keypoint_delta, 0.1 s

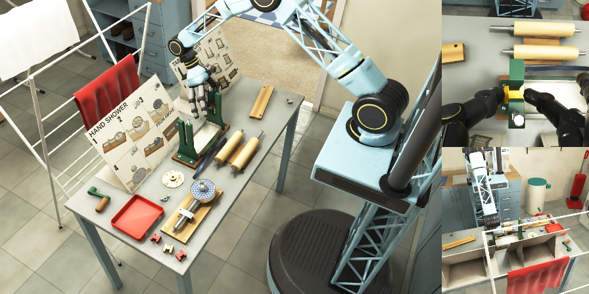R -37 1003 1224, 45 84 -31, -54 -2 -84, 24, tips 0 -27 175, 30 95 176, 0 20 178, -30 95 176. Camera 1160, 0 73 69, 100 0 0

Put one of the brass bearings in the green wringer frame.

R490533504512483479527484504t500509497i500500500m500487495r500500500
